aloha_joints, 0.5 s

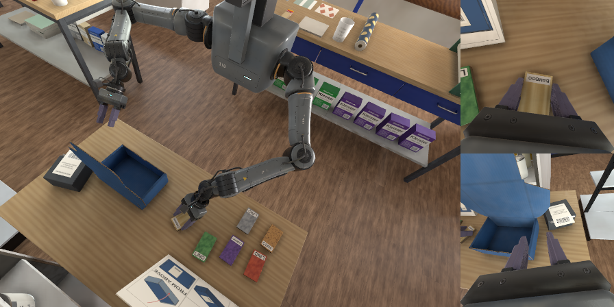R joints 82 77 -87 122 -35 -26 -75, 573 -307 200, 79 20 -58, 25 -97 0, 38. L joints 62 34 -73 78 -44 -26 -93, 680 145 19, 56 -26 -79, -41 -91 0, 56. Torso joints 357. Base. Camera 853 360 944, -51 -20 -84, -53 84 12
[1.084, 0.598, -1.271, 1.363, -0.766, -0.462, -1.619, 0.59, 1.432, 1.352, -1.519, 2.125, -0.604, -0.459, -1.317, 0.41, 0.357, 0.000, 0.000, 0.000]

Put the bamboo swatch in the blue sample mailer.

[1.100, 0.604, -1.259, 1.384, -0.799, -0.469, -1.597, 0.48, 1.432, 1.351, -1.519, 2.124, -0.604, -0.459, -1.317, 0.41, 0.357, 0.000, 0.000, 0.000]
